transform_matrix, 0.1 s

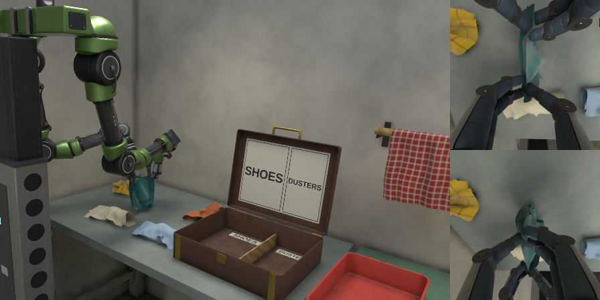R 513 -40 948, -10 22 -97, -21 -96 -19, 0, tips 0 -10 144, 12 8 145, -12 5 147. L 423 -19 948, 20 10 -97, -22 -97 -15, 0, tips 0 8 144, 12 -10 147, -12 -7 145. Base. Camera -783 -1378 1532, 80 56 -23, 58 -81 5
right matrix: 0.973 -0.208 -0.104 0.513 -0.181 -0.959 0.219 -0.040 -0.145 -0.194 -0.970 0.948; gripper: 0.000; thumb: 0.000 -0.010 0.144; index: 0.012 0.008 0.145; middle: -0.012 0.005 0.147
left matrix: 0.955 -0.216 0.202 0.423 -0.240 -0.965 0.104 -0.019 0.173 -0.148 -0.974 0.948; gripper: 0.000; thumb: 0.000 0.008 0.144; index: 0.012 -0.010 0.147; middle: -0.012 -0.007 0.145
base: 0.000 0.000 0.000

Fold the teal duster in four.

right matrix: 0.973 -0.205 -0.103 0.513 -0.178 -0.958 0.227 -0.039 -0.145 -0.202 -0.969 0.949; thumb: 0.000 0.000 0.140; index: 0.012 0.003 0.143; middle: -0.012 -0.006 0.142
left matrix: 0.957 -0.210 0.200 0.422 -0.234 -0.966 0.105 -0.019 0.171 -0.147 -0.974 0.949; thumb: 0.000 -0.001 0.140; index: 0.012 0.002 0.142; middle: -0.012 -0.001 0.143
